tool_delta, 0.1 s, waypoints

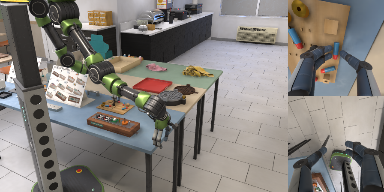R 76 701 1043, 0 100 0, -58 0 -82, 46, tips 0 -32 145, 12 31 147, -12 31 147. L -236 870 1915, 0 100 0, 46 0 89, 18, tips 0 18 145, 12 -18 147, -12 -17 147. Base. Camera 902, -1 40 92, 100 2 0

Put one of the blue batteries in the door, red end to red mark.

R500501500500500499501t500501500i500499500m500500500 L500500506499500500501t500500500i500501499m500500500 B500500500
